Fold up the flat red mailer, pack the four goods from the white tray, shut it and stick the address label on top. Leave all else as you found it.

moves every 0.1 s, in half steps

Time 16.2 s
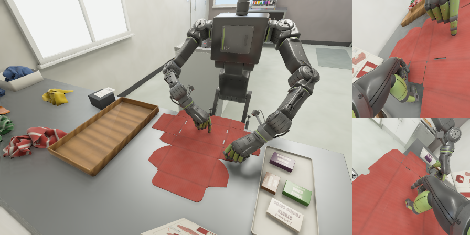C536 R524637416505600496588493453017t516534622i514587627m506545563r490543556l478542551e486596499 L555645371488599497597512521026t516481606i516425608m506457575r490460566l478461560e633584429

R482528510 L488508503
R484528508t500501500i502476499 L485508506t501501501
Rt500502500i502475499 L484506508
Ri502474498
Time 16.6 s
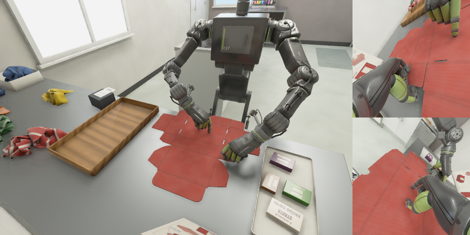C536 R524637416504600497588495453016t516535622i514586627m506545563r490543556l478542551e486596499 L553645371488599497597512521026t515482606i516425608m506457575r490460566l478461560e631584428

Rt500502499
hold
Rt500501500 Lt502501501
R483528511t500499500i502479498
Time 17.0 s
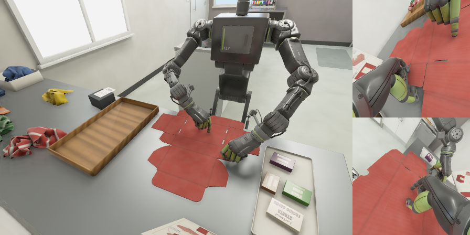C536 R524637415504600497588495453013t516536621i514584627m506545563r490543556l478542551e486596499 L553645371488599497597512521026t515482606i516425608m506457575r490460566l478461560e631584428

R483518511t500491503i502486499m500500503r500499502l500499501
R483508511t499475504i501501499m500499506r500499504l501498505 Lt503501501
R488504508t499465503i501512498m500499510r500496507l500499506
R493504507t499471501i500514498m500499509r500498508l501498507
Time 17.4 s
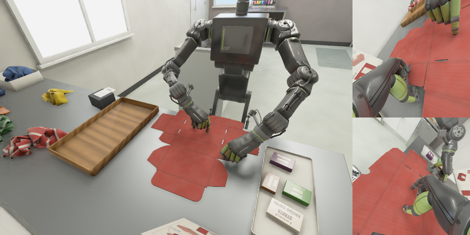C536 R522637416501600499588498452040t515510625i516586626m506543570r490540561l478540556e486595499 L552645371488599497597512521027t516482606i516425608m506457575r490460566l478461560e631584428

Ri500513498
R502502503i500512498 Lt502500501
Ri500509499l500500501
Rr500500501
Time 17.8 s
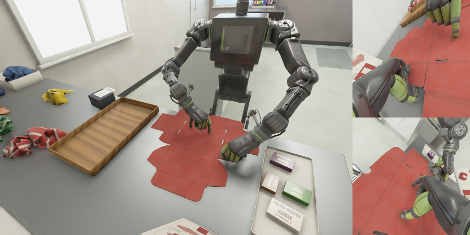C536 R522637417500600500588500452058t515499625i515600624m506543574r490540565l479539559e485595499 L552645371488599497597512521026t516482606i516425608m506457575r490460566l478461560e632584428

R499500503i500502500
R499512503i500499500 L496506508
R499524503i500498501 L492506510
R501526504t500501500i500496501 Lt502500501
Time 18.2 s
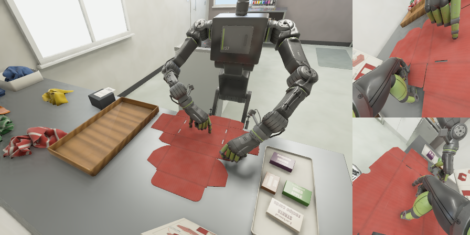C536 R522637416501600498588498452059t515497624i515599625m506543574r490540566l479539559e486595499 L552645372488599497597512521027t515482607i516425608m506457575r490460566l478461560e631584428

Rt500507501i500491502m500500499r500500499l500500499
R498526504t500512501i500486502m500500497r500500497l501500497
Rt501519501i501481502
Rm500500497r500500497 Lt504499501
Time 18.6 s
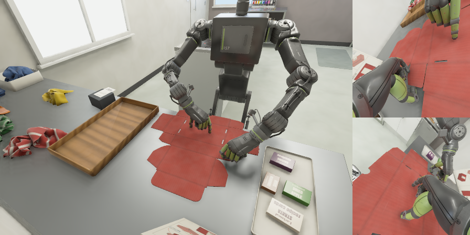C536 R523637416501600498588498453056t515499624i515597625m506543571r490540563l479539557e486595499 L552645372488599497597512521027t515482607i516425608m506457575r490460566l478461560e631584429

Rm500500497r500500497l501501497 L494504506
Rt500514501i500484501m500500497 L496500505501500502500t505499501
R494530509t500508501i500488501m500500497r500500497 L497494507498500511500t505499500
R494530509t500505501i500491501m500500497r500500497l500500498 L499488506496500522500e536516507
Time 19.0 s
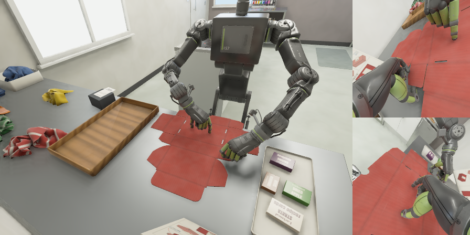C536 R523637416501600498588498453052t515502625i515595626m506543568r490540560l479540554e486595498 L552644372483598496596518521027t516483607i516425608m506457575r490460566l478461560e633585429

Rt500503500i500493501m500500497 L499480506495500532500e541524514
Rt500502500i500495501m500501498r500501499l500501499 L499476506493500536500t503498499
Rt500501500i500496501m500501500r499502500l500501501 L499476506491500537500
Rt500501500i500497500m500500502r499501502l500500502 L497476507491500537500
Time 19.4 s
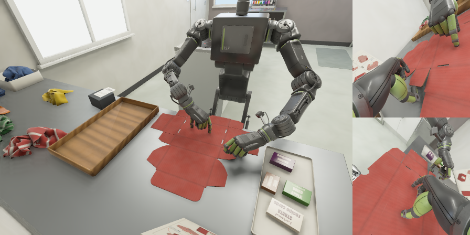C536 R523637416501600498588498453053t515502625i515595626m506544566r490541559l479541553e486595499 L552640372458590491588543519027t517482607i516425608m506457575r490460566l478461560e641592433

Rt499500500m500500503 L496474505493500536500t502497499
Rt500499500i500498500m500499504r500500503l500499502 L494474506495500535500
Rl500499502 L488470508495500525500
Rm500500503r500500502 L479464512496500515500t500498500
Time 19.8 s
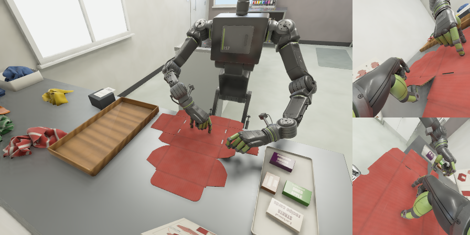C536 R523637416501600498588498453053t515501625i515595625m506543570r490541562l478540556e486595498 L550634373440579487577561517026t518481606i516425608m506457575r490460566l478461560e643599438

Rt500499500i500499501r500500502l501500502 L468460517
Rm500500502 L459462521
L448472523503500493500e494474480
Ri500499500r500500501l500500501 L442486525505500482500t500500501
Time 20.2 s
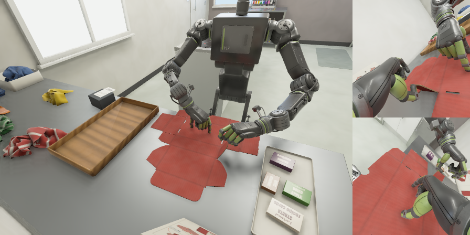C536 R523637416501600498588498452053t515501625i515595626m506543572r490541564l479540558e486595498 L542626376442580487578560518023t518478605i516425608m506457575r490460566l478461560e642596436

Rt500498500 L440506526506500474500t499502501
Rm500500501 L440520526508500468500
L442522522506500467500t499503501
L449524520506500467500
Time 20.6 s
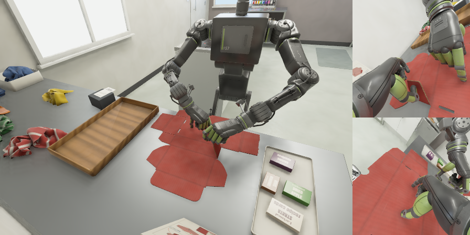C536 R523637416501600498588498453053t515501625i515595625m506543573r490541564l478540558e486595498 L530631381462592492590538520026t516481607i516424608m506457575r490460566l478461560e633586429

L455530519506500467500
L460536515505500472500t500501500
L467542512503500483500
L473544511502500492500
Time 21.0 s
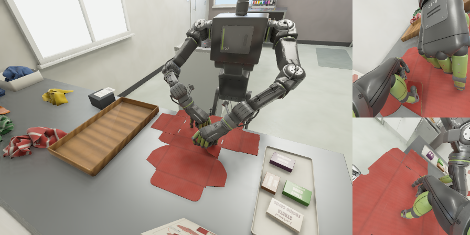C536 R523637416501600498588498453053t515502625i515595625m506543573r490541564l478540558e486595498 L523640385479598496595521521027t516482607i516424608m506457575r490460566l478461560e618581429

L486530507
L497506502
L511484498
L522462493t501500500
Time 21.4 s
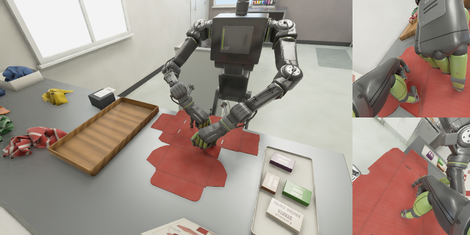C536 R523637416501600498588498453053t515502625i515595625m506543573r490541564l478540558e486595498 L523639385480598496596521521027t516482607i516424608m506457575r490460566l478461560e616582430

L533454485e540472480
L539460483t500499500
L544470480500500500500
L549476479499500498500
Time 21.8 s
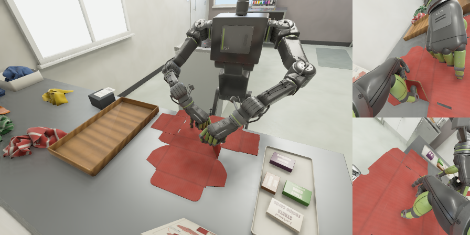C536 R523637416501600498588498453053t515502625i515595625m506543573r490541564l478540558e486595498 L532632381480598496596521521026t516482607i516424608m506457575r490460566l478461560e625577426

L554468480502500492500
L556460483503502486500
L562472499502508489500
L567490517503514493500
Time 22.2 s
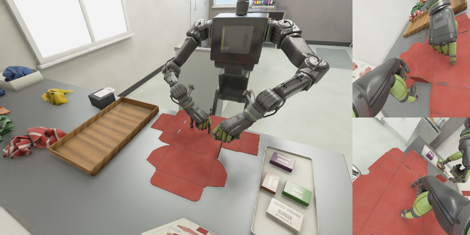C536 R523637416501600498588498453053t515502625i515595625m506543573r490541564l478540558e486595498 L546625379487599498598513517026t516482607i516424608m506457575r490460566l478461560e635573424

L566508544502520496500e571500505
L560518568501524497500
L558524582500528500500
L553526585500530500500
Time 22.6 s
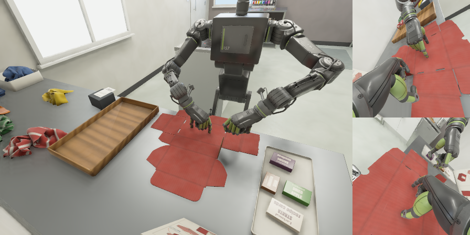C536 R523637416501600498588498453053t515501625i515595625m506543573r490541564l478540558e486595498 L559629394488599500599512498026t516482607i516424608m506457575r490460566l478461560e651574427

L552526588502532499500
L552526588502530499500e556508522
L548528581500528500500e551506521
L542532573502526499500e541510521
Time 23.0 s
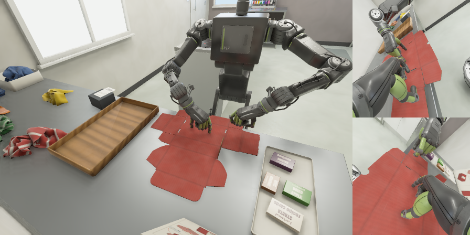C536 R523637416501600498588498453053t515501625i515595625m506543573r490541564l478540558e486595498 L570635413488599502596512477026t516481607i516424608m506457575r490460566l478461560e665577432

L529538557502520499500e524516518
L517542536501512502500e511516512
L506542520502506499500e501518509
L498536508502502499500e493518504
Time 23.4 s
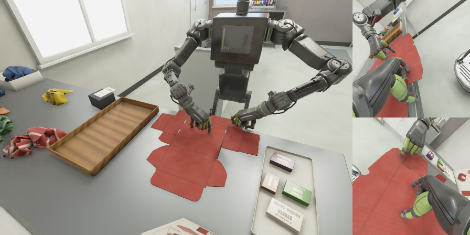C536 R523637416501600498588498453053t515501625i515595625m506543573r490541564l478540558e486595498 L574644420489599504594512469026t516481607i516424608m506457575r490460566l478461560e668580435

L491520504
L486506505
L486502507
L486502507
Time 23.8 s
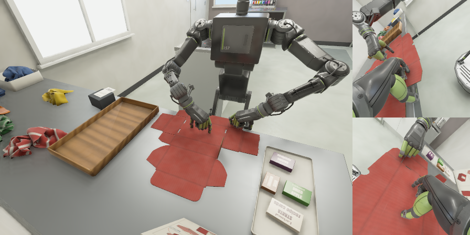C536 R523637416501600498588498452053t515501625i515595625m506543573r490541564l478540558e486595498 L572646421488599504594513469025t516482607i517426607m506457575r490460566l478461560e666582435

hold
L494502502i499498502
Li499497502
hold
Li499496502
R493528507 L492504498
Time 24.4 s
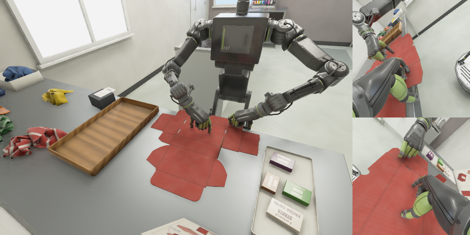C536 R523637416501600498588498452053t515501625i515595625m506543573r490541564l478540558e486595498 L571646421488599504594513469026t516482607i516426607m506457575r490460566l478461560e666582435

L488508496499502498500i499496502
hold
Lt498499499i499495503
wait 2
L492504498i498494503
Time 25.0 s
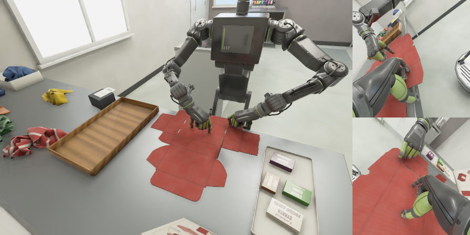C536 R523637416501600498588498452053t515501625i515595625m506543573r490541564l478540558e486595498 L571646421488599504594513468026t518482606i517426606m506457575r490460566l478461560e665582434

L493500497500500500500t497499500
L493494497504500509500i498494503
L496488498509500520500t497498499
L496482498510500529500
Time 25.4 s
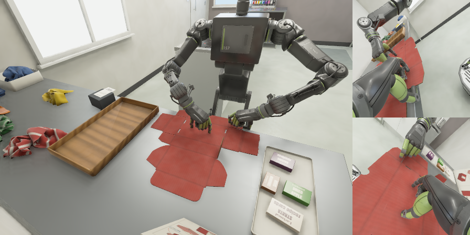C536 R523637416501600498588498452053t515501625i515595625m506543573r490541564l478540558e486595498 L570644421477597508592524469029t517482606i515420610m506457575r490460566l478461560e667584436

L496480498511500534500t499493499i501507498m500500498r500500498l500500498
R494528509 L496478498511500534500t500488498i502513496m500500497r500500497l501500497
L497476499512502535500t501484496i503517494m500500497
L496476501512502535500t501501500i500498499m500500501r500500501l500500501
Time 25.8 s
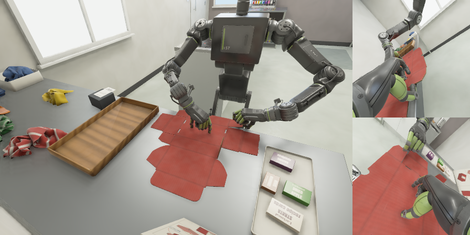C536 R523637416501600498588498452053t515501625i515595625m506543573r490541564l478540558e486595498 L571639421454587516582549472016t517476605i518434605m506457572r490460564l479461557e671590442

L489474502512500533500t500504501i499493502l500500502e501528519
L483470507510500525500t500508502e498514508
L480466509506500515500t500504501e497506502
L468462514t499502501i500499500
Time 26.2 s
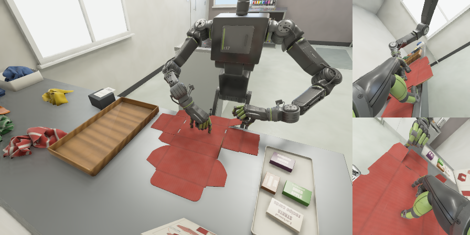C536 R523637416501600498588498452053t515501625i515595625m506543573r490541564l478540558e486595498 L568632422441578520574563475028t517484607i516425608m506456574r490460566l479461559e671593445

L457462519t499500500
L446472524497500492500
L446484524495500482500t499499500
L446500524493500476500t500498500
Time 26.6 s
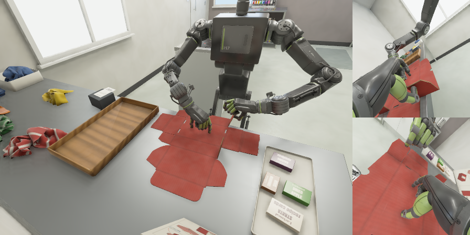C536 R523637416501600498588498452053t515501625i515595625m506543573r490541564l478540558e486595498 L557628427448584518579555473028t516484607i516425608m506456574r490460566l479461559e667591440

L445512525490500471500e455462455
L446520524488500467500t500498499
L448524523488500467500
L453530520490498471500
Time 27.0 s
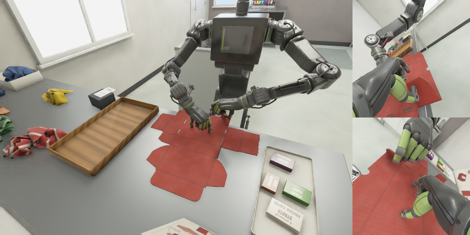C536 R523637416501600498588498453053t515501625i515595625m506543573r490541564l478540558e486595498 L546633431470595511589532469027t516482606i516425608m506456574r490460566l479461559e655583431

L461538517490498475500
L467544515493500483500
L475544512497500492500t501499500
L486528507
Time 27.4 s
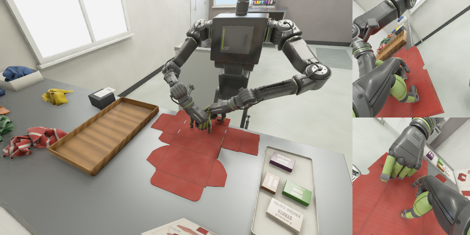C536 R523637416501600498588498453053t515501625i515595625m506543573r490541564l478540558e486595498 L540641434480598507593521469026t517481606i516425608m506456574r490460566l479461559e644582428

L498510501
L509490499
L518470495t500501501e523476494
L527456486e533472495
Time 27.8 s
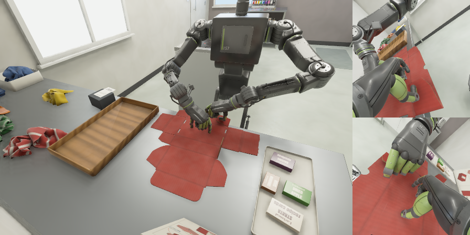C536 R523637416501600498588498453053t515502625i515595625m506543573r490541564l478540558e486595498 L543637433480598507593521468025t517481606i516425608m506456574r490460566l479461559e645579427

L539460483500500500500
L545470481
L547474480
L550470478497500492500
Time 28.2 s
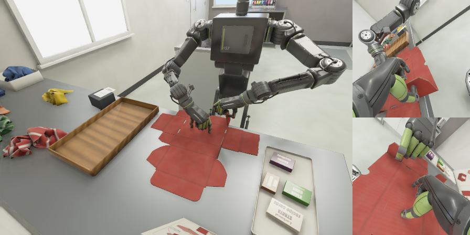C536 R523637416501600498588498453053t515501625i515595625m506543573r490541564l478540558e486595498 L553631428481598506593520469026t517481607i516425608m506456574r490460566l479461559e655576428

L553464471495500486500
L556474462497500488500
L558492451500500493500e534482508
L557510437
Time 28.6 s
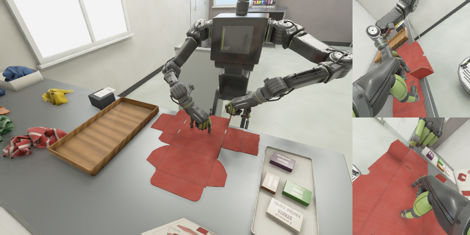C536 R523637416501600498588498453053t515501625i515595625m506543573r490541564l478540558e486595498 L567627418488599504594513468026t517481607i516425608m506456574r490460566l479461559e663570429

L553522428499500498500
L550530425
L545532424
L541536429
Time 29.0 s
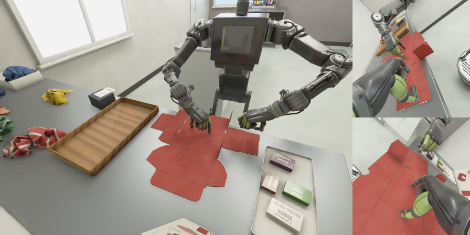C536 R523637416501600498588498453053t515501625i515595625m506543573r490541564l478540558e486595498 L578634402488599504594513468026t517481607i516425608m506456574r490460566l479461559e665573431

L535538438
L523542455
L511544473e479514497
L503540486
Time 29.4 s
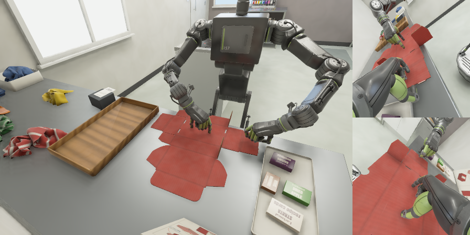C536 R523637416501600498588498453053t515501625i515595625m506543573r490541564l478540558e486595498 L583643393488599504594512468026t517481607i516425608m506456574r490460566l479461559e661577431

L498532497
L492518503500500500500
L488516508
L483514511t499501501
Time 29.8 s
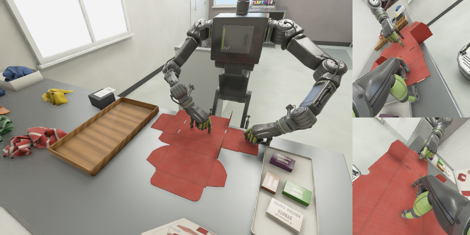C536 R523637416501600498588498452053t514501625i514595625m506543573r490541564l478540558e486595498 L582645393489599503594512469025t517481606i516425608m506456574r490460566l479461559e659578430

L482514512
L487514509
Lt500501501
hold
Lt500501501
L494514506
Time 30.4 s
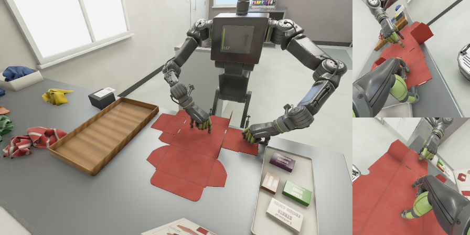C536 R523637416501600498588498452053t514501625i515595625m506543573r490541564l478540558e486595498 L581645393489599503594511468026t516482606i516425608m506456574r490460566l479461559e658578430

L496508508
L498502508502502503500
L499494506506500513500
L501486504510500522500
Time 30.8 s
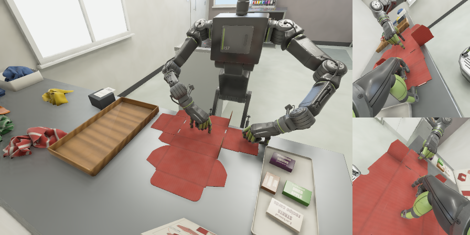C536 R523637416501600498588498452053t515501625i515595625m506543573r490541564l478540558e486595498 L581644394483598506593518468028t515483607i516425608m506456574r490460566l479461559e659579431

L501482504511500527500
L499480503509500528500t501499500
L497482502505500518500t501498499
L495484503
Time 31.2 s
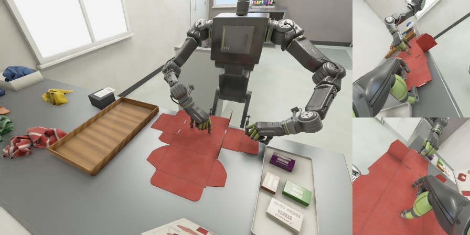C536 R523637416501600498588498453053t515501625i515595625m506543573r490541564l478540558e486595499 L581640394468594511589534470028t516483607i516425608m506456574r490460566l479461559e661583433

L493484504
L489480505t501497499
L482472510e503484493
L475462512t501497499
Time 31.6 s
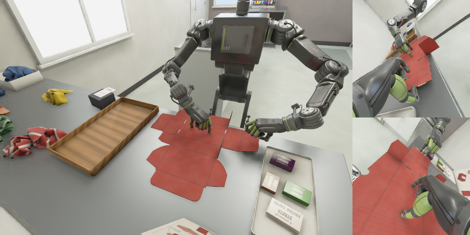C536 R523637416501600498588498453053t515501625i515594625m506543573r490541564l478540558e486595499 L579635395468594510589534470028t516483607i516425608m506456574r490460566l479461559e663581433

L468462517
L466468518t501496499
L466478518
L474486515t501497499
